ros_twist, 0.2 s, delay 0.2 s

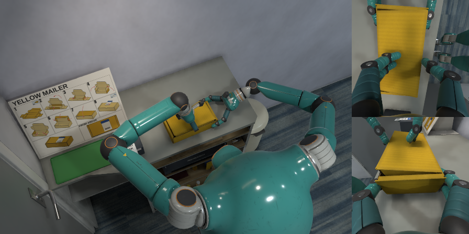R 445 -62 881, 0 92 -40, 100 1 1, 104, tips 0 -60 146, 12 61 147, -12 61 147. L 418 32 930, 4 -25 -97, -100 -3 -3, 47, tips 0 32 145, 12 -27 146, -12 -38 146. Base. Camera -247 338 2332, 45 -16 -88, -39 -92 -4

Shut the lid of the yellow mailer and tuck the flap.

right_twist: {linear: {x: 0.000, y: 0.000, z: 0.000}, angular: {x: 0.00, y: 0.00, z: 0.00}}
right_gripper: {position: 0.090}
right_thumb: {thumb_x: 0.000, thumb_y: 0.000, thumb_z: 0.000}
right_index: {index_x: 0.000, index_y: 0.000, index_z: 0.000}
right_middle: {middle_x: 0.000, middle_y: 0.000, middle_z: 0.000}
left_twist: {linear: {x: -0.007, y: 0.001, z: -0.010}, angular: {x: -0.02, y: 0.27, z: -0.06}}
left_gripper: {position: 0.045}
left_thumb: {thumb_x: 0.000, thumb_y: 0.034, thumb_z: 0.005}
left_index: {index_x: 0.000, index_y: -0.025, index_z: 0.005}
left_middle: {middle_x: 0.000, middle_y: -0.014, middle_z: 0.002}
cmd_vel: {linear: {x: 0.000, y: 0.000}, angular: {z: 0.00}}
